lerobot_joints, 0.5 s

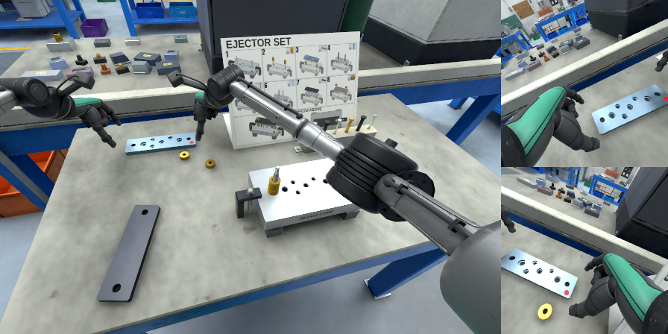R joints 71 12 -56 56 44 -56 43, 711 -27 62, 0 31 -95, 100 -2 0, 53, tips 15 0 125, 15 93 126, 6 44 74, -10 40 67, -21 39 60. L joints 86 33 -84 53 87 -43 21, 722 197 68, -2 -31 -95, -100 4 1, 53, tips 15 0 124, 15 -93 125, 6 -44 74, -10 -40 66, -21 -39 60. Torso joints 228. Base. Head -15 39. Camera 144 -22 479, 65 -20 -73, -26 -97 4
{"right_j1.pos": 71.2, "right_j2.pos": 12.4, "right_j3.pos": -55.7, "right_j4.pos": 55.6, "right_j5.pos": 43.5, "right_j6.pos": -56.0, "right_j7.pos": 42.6, "right_grip.pos": 55, "right_thumb_x.pos": 15.2, "right_thumb_y.pos": 0.2, "right_thumb_z.pos": 124.9, "right_index_x.pos": 15.3, "right_index_y.pos": 93.0, "right_index_z.pos": 125.8, "right_middle_x.pos": 6.2, "right_middle_y.pos": 43.7, "right_middle_z.pos": 74.5, "right_ring_x.pos": -9.8, "right_ring_y.pos": 40.3, "right_ring_z.pos": 66.6, "right_little_x.pos": -20.8, "right_little_y.pos": 39.1, "right_little_z.pos": 59.8, "left_j1.pos": 86.0, "left_j2.pos": 33.5, "left_j3.pos": -84.4, "left_j4.pos": 53.2, "left_j5.pos": 87.3, "left_j6.pos": -42.9, "left_j7.pos": 21.3, "left_grip.pos": 55, "left_thumb_x.pos": 15.1, "left_thumb_y.pos": -0.3, "left_thumb_z.pos": 124.4, "left_index_x.pos": 14.9, "left_index_y.pos": -93.1, "left_index_z.pos": 125.4, "left_middle_x.pos": 6.3, "left_middle_y.pos": -43.5, "left_middle_z.pos": 74.3, "left_ring_x.pos": -9.9, "left_ring_y.pos": -40.4, "left_ring_z.pos": 66.4, "left_little_x.pos": -21.3, "left_little_y.pos": -39.1, "left_little_z.pos": 59.7, "t1.pos": 228.3, "forward.pos": 0.0, "left.pos": 0.0, "turn_left.pos": 0.0, "pan.pos": -15.0, "tilt.pos": 39.1}

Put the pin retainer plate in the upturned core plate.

{"right_j1.pos": 70.4, "right_j2.pos": 6.9, "right_j3.pos": -56.6, "right_j4.pos": 47.0, "right_j5.pos": 41.4, "right_j6.pos": -50.5, "right_j7.pos": 42.4, "right_grip.pos": 56, "right_thumb_x.pos": 15.1, "right_thumb_y.pos": -0.4, "right_thumb_z.pos": 124.7, "right_index_x.pos": 15.3, "right_index_y.pos": 93.1, "right_index_z.pos": 125.8, "right_middle_x.pos": 6.0, "right_middle_y.pos": 43.7, "right_middle_z.pos": 75.0, "right_ring_x.pos": -9.9, "right_ring_y.pos": 41.1, "right_ring_z.pos": 66.2, "right_little_x.pos": -20.5, "right_little_y.pos": 39.1, "right_little_z.pos": 59.8, "left_j1.pos": 82.1, "left_j2.pos": 30.1, "left_j3.pos": -84.3, "left_j4.pos": 49.9, "left_j5.pos": 85.8, "left_j6.pos": -39.0, "left_j7.pos": 21.3, "left_grip.pos": 55, "left_thumb_x.pos": 15.1, "left_thumb_y.pos": 0.0, "left_thumb_z.pos": 124.3, "left_index_x.pos": 14.8, "left_index_y.pos": -92.8, "left_index_z.pos": 125.3, "left_middle_x.pos": 6.0, "left_middle_y.pos": -43.6, "left_middle_z.pos": 74.8, "left_ring_x.pos": -10.0, "left_ring_y.pos": -39.7, "left_ring_z.pos": 66.6, "left_little_x.pos": -21.5, "left_little_y.pos": -39.5, "left_little_z.pos": 59.0, "t1.pos": 228.3, "forward.pos": -0.1, "left.pos": -0.1, "turn_left.pos": 0.0, "pan.pos": -14.9, "tilt.pos": 39.0}
